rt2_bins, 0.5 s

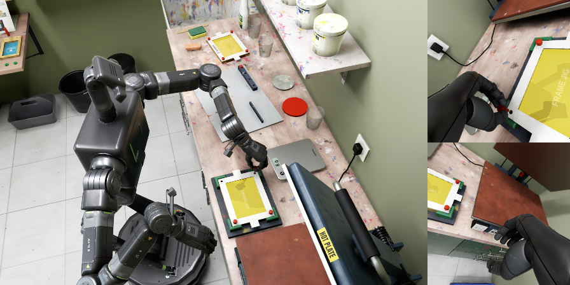R 341 -343 202, 0 0 -100, 100 0 0, 38, tips 15 20 124, 21 74 125, 4 74 126, -12 74 122, -28 76 109. L 514 47 85, 0 0 -100, -96 28 0, 7, tips 15 -33 124, 23 -53 124, 6 -57 125, -10 -43 56, -22 -42 51. Base. Camera 494 -835 1383, -10 61 -79, 99 10 -5

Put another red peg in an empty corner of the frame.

0 128 128 128 128 128 128 153 128 128 128 128 128 128 128 128 128 128 128 128 128 128 128 128 130 127 128 128 128 255 128 128 128 128 128 128 128 128 128 128 128 128 128 128 128 128 128 128
